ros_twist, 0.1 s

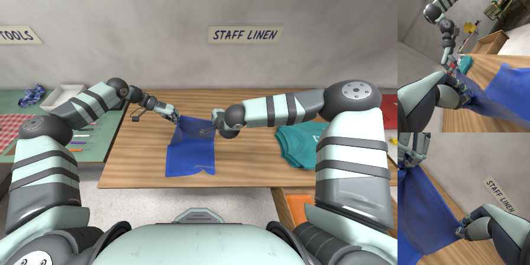R 534 -70 1023, 29 7 -96, 96 3 29, 0, tips 13 32 106, 18 43 106, 8 44 107, -10 38 102. L 536 118 1022, 2 -29 -96, 13 95 -29, 0, tips 11 -40 102, 18 -46 106, 3 -49 106, -11 -43 102. Base. Head 0 55. Camera 127 1 1518, 57 0 -82, 0 -100 0

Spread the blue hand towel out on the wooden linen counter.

right_twist: {linear: {x: 0.062, y: -0.006, z: -0.053}, angular: {x: 0.00, y: 0.00, z: 0.00}}
right_gripper: {position: 0.000}
right_thumb: {thumb_x: 0.000, thumb_y: 0.000, thumb_z: 0.000}
right_index: {index_x: 0.000, index_y: 0.000, index_z: 0.000}
right_middle: {middle_x: 0.000, middle_y: 0.000, middle_z: 0.000}
right_ring: {ring_x: 0.000, ring_y: 0.000, ring_z: 0.000}
left_twist: {linear: {x: 0.063, y: 0.002, z: -0.062}, angular: {x: 0.02, y: -0.05, z: 0.21}}
left_gripper: {position: 0.000}
left_thumb: {thumb_x: 0.000, thumb_y: 0.000, thumb_z: 0.000}
left_index: {index_x: 0.000, index_y: 0.000, index_z: 0.000}
left_middle: {middle_x: 0.000, middle_y: 0.000, middle_z: 0.000}
left_ring: {ring_x: 0.000, ring_y: 0.000, ring_z: 0.000}
cmd_vel: {linear: {x: 0.000, y: 0.000}, angular: {z: 0.00}}
head: {pan: 0.00, tilt: 0.00}
